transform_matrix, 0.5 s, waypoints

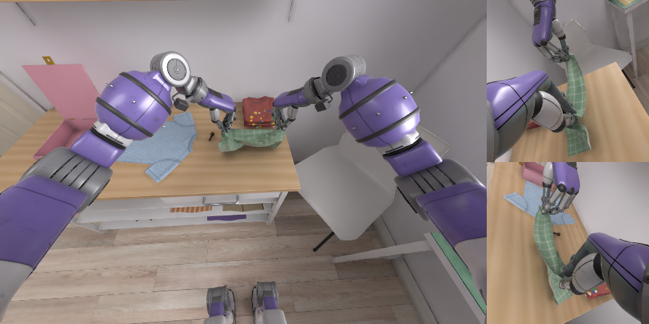R 556 -166 933, 0 0 -100, 65 76 0, 0, tips 15 36 125, 21 49 125, 6 52 126, -12 48 122. L 557 19 933, 0 0 -100, -25 97 0, 0, tips 15 -41 123, 22 -51 126, 5 -49 124, -13 -47 122. Base. Head -5 55. Camera 156 -6 1308, 57 -5 -82, -9 -100 0
right matrix: -0.762 0.647 -0.001 0.556 0.647 0.762 0.004 -0.166 0.003 0.002 -1.000 0.933; gripper: 0.000; thumb: 0.015 0.036 0.125; index: 0.021 0.049 0.125; middle: 0.006 0.052 0.126; ring: -0.012 0.048 0.122
left matrix: -0.969 -0.248 0.000 0.557 -0.248 0.969 -0.003 0.019 0.001 -0.003 -1.000 0.933; gripper: 0.000; thumb: 0.015 -0.041 0.123; index: 0.022 -0.051 0.126; middle: 0.005 -0.049 0.124; ring: -0.013 -0.047 0.122
base: 0.000 0.000 0.000
head: -0.086 0.961

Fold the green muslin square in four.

right matrix: -0.779 0.627 0.001 0.546 0.627 0.779 0.004 -0.167 0.002 0.003 -1.000 0.966; thumb: 0.021 0.080 0.100; index: 0.018 0.023 0.110; middle: 0.005 0.037 0.118
left matrix: -0.969 -0.248 0.000 0.547 -0.248 0.969 -0.003 0.018 0.001 -0.003 -1.000 0.966; thumb: 0.021 -0.079 0.100; index: 0.018 -0.024 0.112; middle: 0.005 -0.038 0.118; ring: -0.012 -0.048 0.122
